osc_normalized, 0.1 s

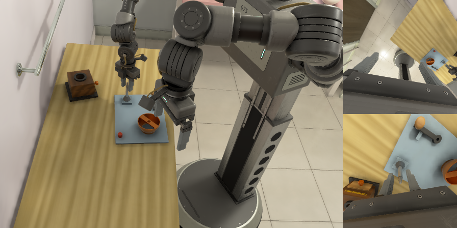R 403 -388 104, 0 0 -100, -37 93 0, 34. L 582 251 553, 0 0 -100, 0 -100 0, 110. Base. Camera 921 727 1194, -41 -57 -71, -87 48 11

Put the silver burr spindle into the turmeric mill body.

[-0.003, -0.001, -0.016, 0.000, 0.000, 0.000, 0.38, 0.000, 0.000, 0.000, 0.000, 0.000, 0.000, -1.00, 0.000, 0.000, 0.000]
